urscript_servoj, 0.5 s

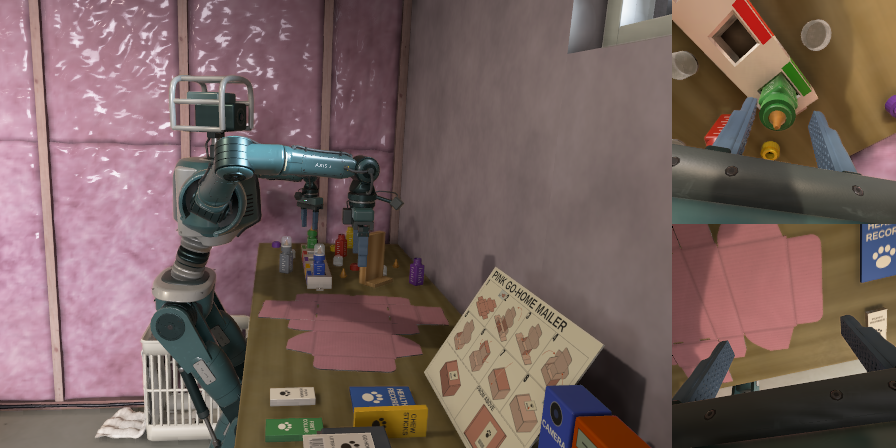R joints -26 122 26 94 118 -84 17, 434 -415 1081, 0 0 -100, 0 -100 0, 110. L joints 76 97 -78 109 -89 88 -127, 331 498 955, 0 0 -100, -66 75 0, 54. Torso joints 391. Base. Camera 283 -1680 1424, 7 98 -21, 100 -6 4
servoj([-0.4624, 2.1287, 0.4528, 1.6459, 2.0601, -1.4661, 0.3007]) # right
rq_move(0) # right
servoj([1.3277, 1.6949, -1.3592, 1.8972, -1.5537, 1.5318, -2.2171]) # left
rq_move(129) # left
set_torso([0.391])
set_base([0.000, 0.000, 0.0000])

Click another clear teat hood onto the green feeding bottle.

servoj([-0.4639, 2.1300, 0.4534, 1.6448, 2.0609, -1.4658, 0.3005]) # right
servoj([1.3304, 1.8923, -1.5713, 2.1547, -1.6350, 1.3407, -2.3095]) # left
set_base([0.000, 0.000, 0.0001])
